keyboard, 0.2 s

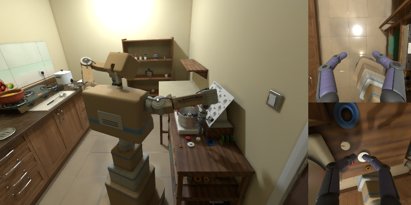R 330 717 918, -9 99 -14, -24 -16 -96, 14, tips 0 -16 146, 0 15 147. L -379 540 1377, 0 94 34, 100 0 0, 65, tips 0 41 146, 0 -41 146. Base. Camera 822, -2 43 90, 100 4 0

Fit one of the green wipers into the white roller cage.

R> d36 f8 s11 e16
